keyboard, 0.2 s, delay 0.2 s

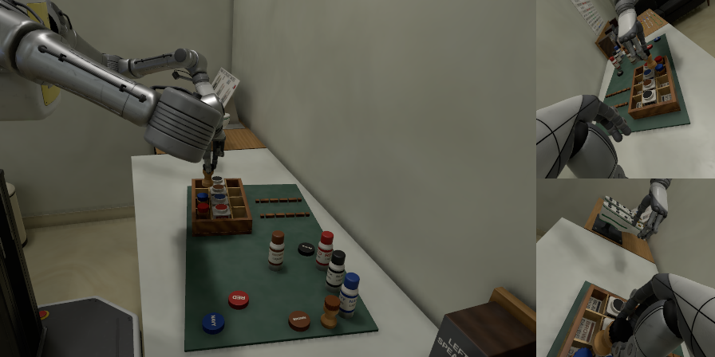R -146 461 1029, 0 100 0, 6 0 100, 23, tips 15 31 134, 26 71 135, 6 67 135, -11 46 60. L -210 425 1369, 0 100 0, -64 0 77, 60, tips 12 -13 134, 26 -89 136, 7 -89 135, -11 -44 71. Base. Camera 636, 3 43 90, 100 -7 0

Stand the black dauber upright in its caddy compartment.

R> a15 f13 w38 q2 x15 thumb -1 0 0
